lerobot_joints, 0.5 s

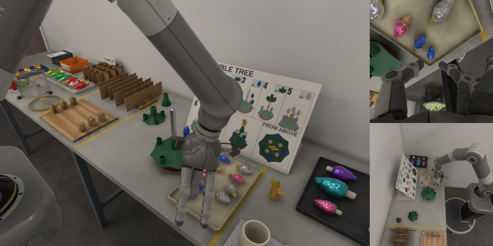R joints -1 35 -31 115 11 62 70, 448 -150 67, -20 19 -96, -69 -72 0, 36, tips 0 -31 176, 30 124 157, 0 28 178, -30 124 157. Torso joints 744. Base. Camera 127 -452 571, 60 57 -56, 68 -73 -2
{"j1.pos": -1.0, "j2.pos": 35.4, "j3.pos": -30.5, "j4.pos": 114.9, "j5.pos": 10.5, "j6.pos": 62.1, "j7.pos": 69.8, "grip.pos": 24, "thumb_x.pos": 0.0, "thumb_y.pos": -30.7, "thumb_z.pos": 175.7, "index_x.pos": 30.3, "index_y.pos": 124.2, "index_z.pos": 156.7, "middle_x.pos": 0.0, "middle_y.pos": 28.5, "middle_z.pos": 178.3, "ring_x.pos": -30.3, "ring_y.pos": 124.5, "ring_z.pos": 157.0, "t1.pos": 744.2, "forward.pos": 0.0, "left.pos": 0.0, "turn_left.pos": 0.0}

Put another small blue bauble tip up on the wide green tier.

{"j1.pos": 0.3, "j2.pos": 39.0, "j3.pos": -28.9, "j4.pos": 114.8, "j5.pos": 14.2, "j6.pos": 58.4, "j7.pos": 69.0, "grip.pos": 18, "thumb_x.pos": 0.0, "thumb_y.pos": -27.3, "thumb_z.pos": 175.7, "index_x.pos": 30.3, "index_y.pos": 123.9, "index_z.pos": 158.5, "middle_x.pos": 0.0, "middle_y.pos": 22.2, "middle_z.pos": 177.1, "ring_x.pos": -30.3, "ring_y.pos": 123.4, "ring_z.pos": 158.1, "t1.pos": 744.3, "forward.pos": 0.1, "left.pos": 0.0, "turn_left.pos": 0.0}
